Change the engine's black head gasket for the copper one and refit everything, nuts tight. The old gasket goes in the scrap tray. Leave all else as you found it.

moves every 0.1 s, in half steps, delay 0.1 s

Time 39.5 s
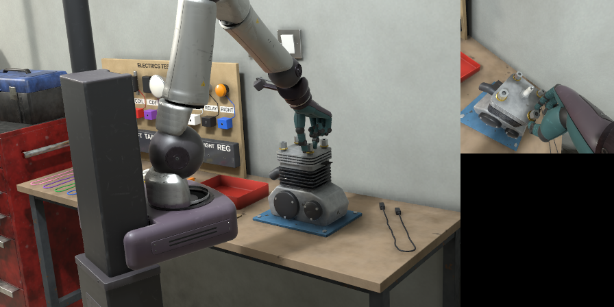C516 R538613654499600499568501573015t515526624i515568625m506543574r490540566l479539560e482505576

R499496498502574499500
R501496498501582498500
R501496498499590498500
R501496498499604498500
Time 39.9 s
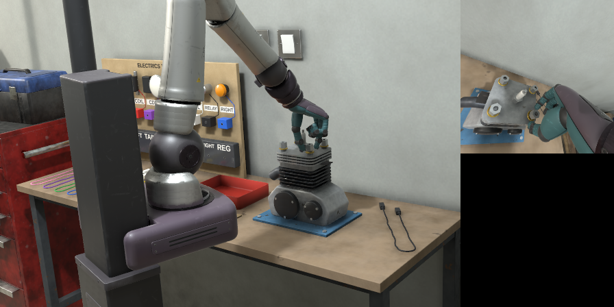C516 R538612653499600500591501541015t515526624i515568625m506543574r490540566l479539560e475504583

R499498498499622498500
R499498498499638498500
R498500499499648498500
R496500499499652498500
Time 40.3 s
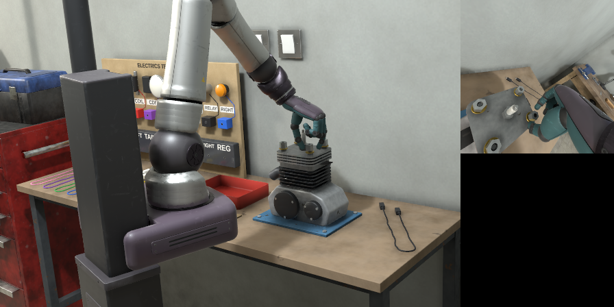C516 R538612653500600500597500476015t515526624i515568625m506543574r490540566l479539560e477506592

R496500499498654501500i500499500
R494500500498624501500t500504500i500495500
R495500497499578502500
R495502497501530502500i500495500
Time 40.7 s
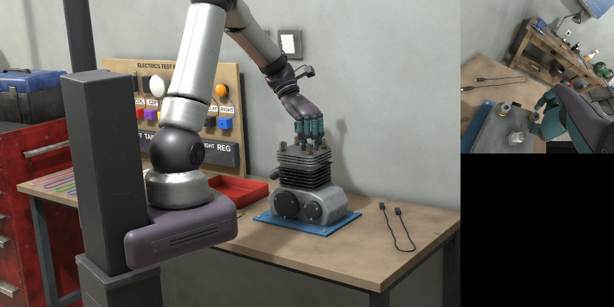C516 R538612654501600500553499415012t515527624i515566626m506543574r490540566l479539560e485513608

R497500497501498502500t499503500i500495500
R499500496501458502500t499503500
R499498498501414502500t500503500
R499498496500376500500t501500500i500498499
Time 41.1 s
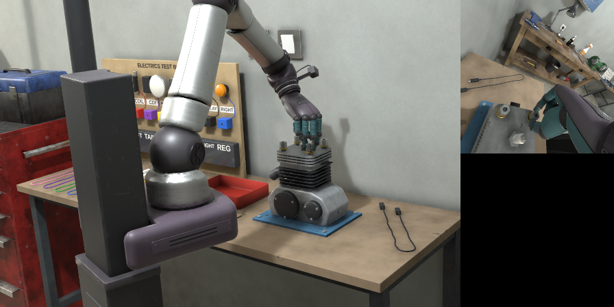C516 R538612654500600500555500417007t515531624i515561626m506543574r490540566l479539560e485514610

R499498496500356500500t501507498i502491497m500500498r500500499l500500499
R499498496500348500500t501515495i503483494m500500497r500500497l501500497
R498498499500346500500t500520493i503481493m500500497
R497498497502360499500m500500497r500500497l501501497
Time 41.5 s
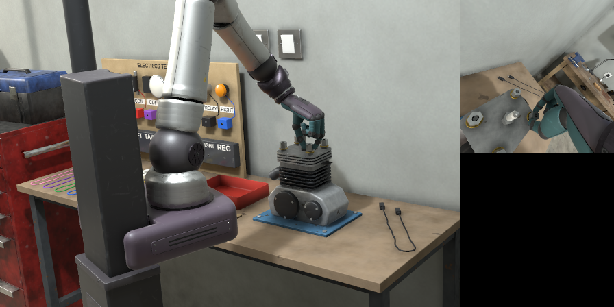C516 R538612654499600500597501478005t516531624i516559625m506544572r490540564l479539558e479507597

R497498497502384499500m500500497r500500497l501500498
R497498497502404499500m500500497l500500498
R497498497502418499500m500500497r500500497l500500498
R499498496502424499500
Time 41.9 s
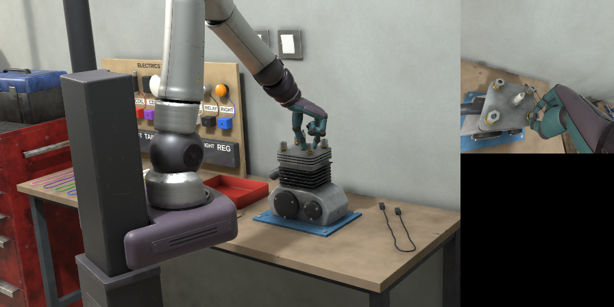C516 R538612654499600499591501541004t516533624i516559625m507544569r490540561l479540555e474504585

R498498494502430499500t500517494m500500497r500501497l500501498
R500500494502434499500
R501500496502436499500t501515495m500500497r499501498l500501498
R501498496502438499500e574516437
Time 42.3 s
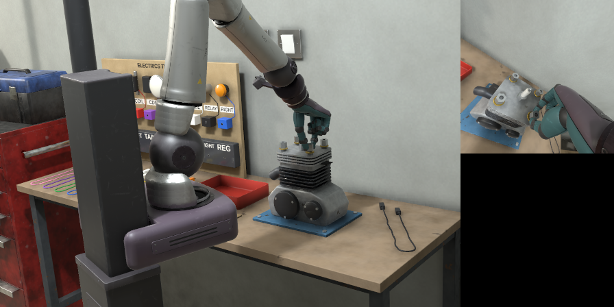C516 R538612654500600499569501572004t515533623i516560625m507544565r491541558l479541553e477504579

R499500496500430500500
R499498496501418502500i503482493m500501498r500501499l500501499
R499498496502406501500
R501496496503388503500r500501499
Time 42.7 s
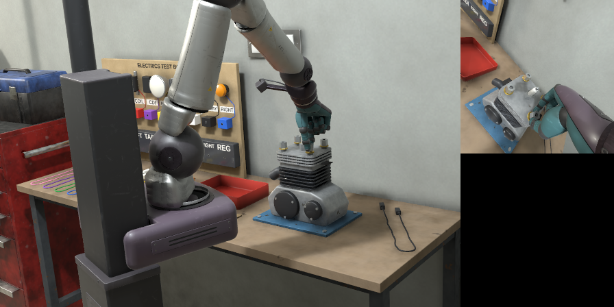C516 R538612654500600498536501593004t515533623i516559625m507545563r490542557l478542551e491507569

R501496496502372501500r500501499e667626412
R501496496502358501500
R501496496502350501500
R501498496502348501500
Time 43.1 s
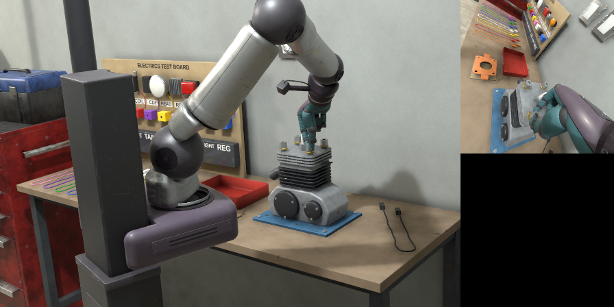C516 R538612654501600499468501595005t515533624i516559625m507545562r490543556l478542551e516524554

R501498496501346502500
R501498496501346502500
R501498498499348502500
R501498498499380502500
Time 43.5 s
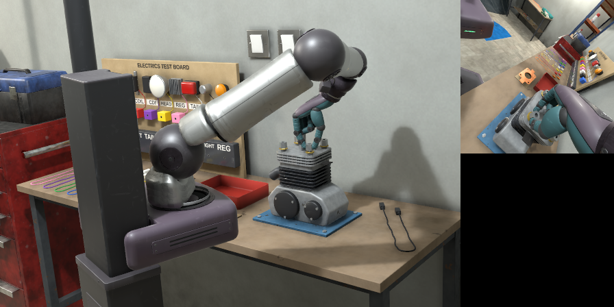C516 R537612654501600501408500540005t515533624i516559625m507545562r490543556l478542551e534544562

R501498498498426501500
hold
hold
hold
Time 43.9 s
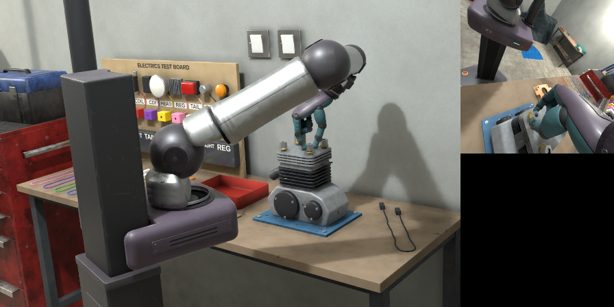C516 R537612654500600500400500499005t515533624i516559625m507545562r490543556l478542551e539550574

hold
Rt501510497i502489496
R501498498500502500500t500502499i500497499
R501498498500506500500t500498500i500501500
R499498498500518500500t500496500i500503500
R499498498500554500500t500494500i500506500m500500501r500500501l500500501
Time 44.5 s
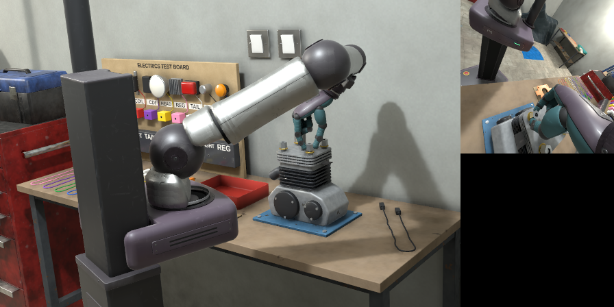C516 R538612654500600500400500499007t515532623i515561625m507545562r490543556l478542551e539551575

R499498498500594500500i499506500m500499505r500500503l501498503
R499498498500624500500t500497501m500499504r500499504l501497504
R499498496500638500500i500502500m500497505r500498507l500499503
R498498499502642499500m499500506r500499504l500499502e419412406
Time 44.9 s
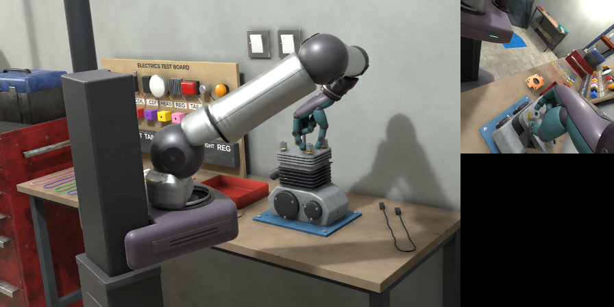C516 R538612654500600499407501537015t514526624i515568626m507544566r490542559l479540554e536545565

R498498499502644499500r500501503l500500502
R498498499502646499500t501500500i500499500r500500502
R499500498502646499500m500500502l500500502
R499500498502644499500m500500502
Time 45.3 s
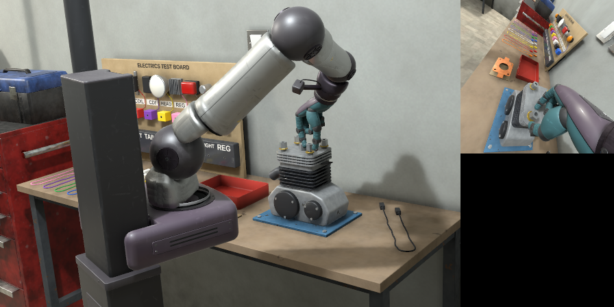C516 R538612654500600499460501592016t514526624i515569626m506544572r490542563l478540556e521530553

R499502498502638499500m500500502r500500502l500500502
R499500498501618498500r500500502
R499496498501596498500m500500501r500499501e361434599
R501492498501578498500l501500501
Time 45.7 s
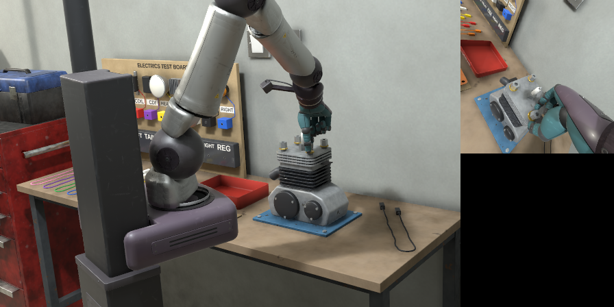C516 R538613654499600498534502594015t515526624i515568626m506543573r490541566l478539558e495510565

R499492496501570498500e412476567
R499494496501566498500e428484556
R498494499501566498500
R499496498502566499500
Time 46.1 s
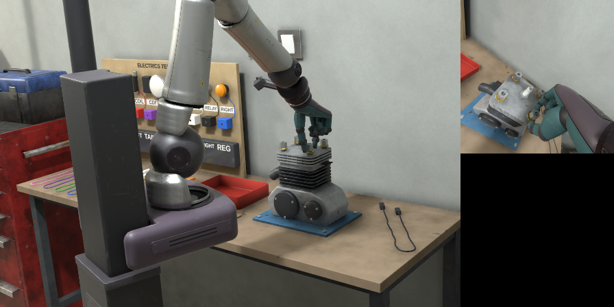C516 R538612654499600499569501573015t515526624i515568626m506543574r490540566l479539559e480504577

R500496500502566499500
R501496498501572498500
R501496498499590498500
R501498498499612498500
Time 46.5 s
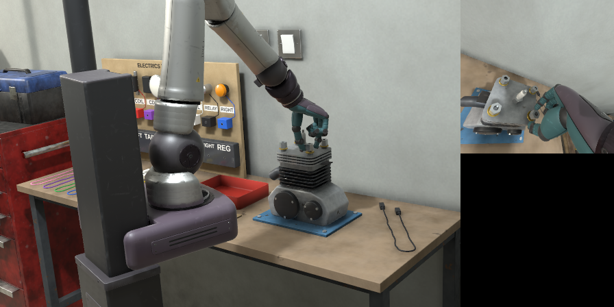C516 R538612654499600500590501544015t515526624i515568626m506543574r490540566l479539559e474504584

R500498500499630498500
R499498498499638498500
R498498499499642498500
R495500497500644500500e552544596
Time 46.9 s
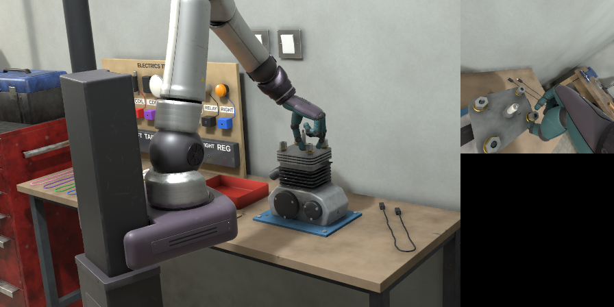C516 R538612654500600500598500481015t515526624i515568626m506543574r490540566l479539559e477506594

R495502497500644500500
R495502497499638502500t500505500i500494500
R495502497499600502500
Rt500505500i500494500
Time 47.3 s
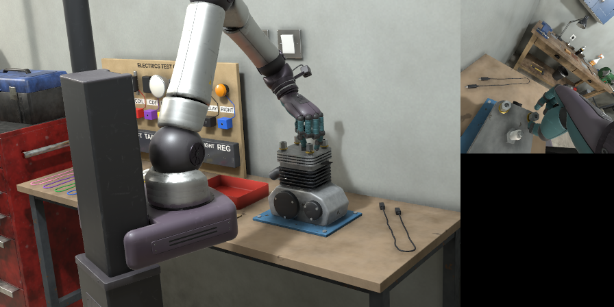C516 R538612654501600500556500417014t515527624i515567626m506543574r490540566l479539559e485513608

R495500497501516502500t500504500i500496500
R499500496501490502500t500503499i500495499
R499500496501448502500t501509497i502490497m500500498r500501498l500500499
R501500498501406502500t501516495i503484494m500500497r500500497l500500497
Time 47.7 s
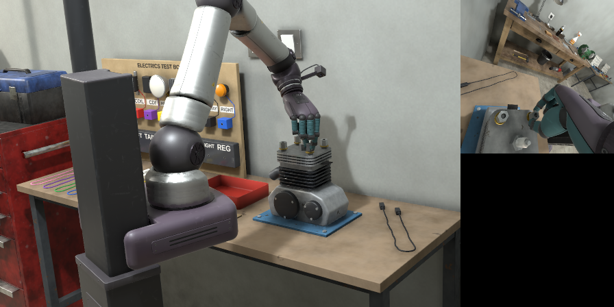C516 R538612654500600500537500407006t515531625i515561626m506543574r490540566l479539559e487516612

R499498498500372500500t501517495i503484494m500500497
R499498498502358499500t501518494i502483493m500500497r500500497l501500497
R499498498500354500500m500500497r500500497
R499498496500354500500t501517494i503485494m500500497r500500497l501501498
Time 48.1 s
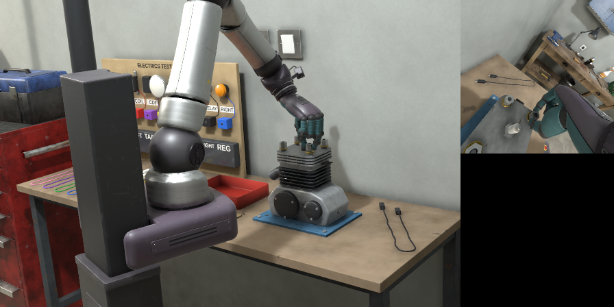C516 R538612654500600500582500442004t516532624i516559625m506543571r490540563l479539556e481510602

R499498496500362500500t501516494m500500497r500500497l500500498
R497498497502372499500
R497498497502388499500m500500497r500501497l500500498
R499498496502406499500t501517494i502483493m500500497l500501498
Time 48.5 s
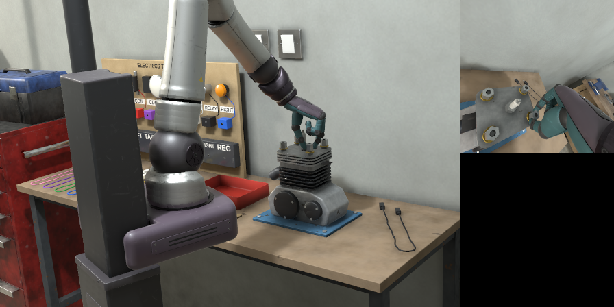C516 R538612654499600499599501515004t516533624i516559625m506544567r491540559l479540554e475505588

R499498496502422499500
R499498496502434499500i503481493m500501498r499501499l500501499
R501498496502438499500
R501498496502438499500
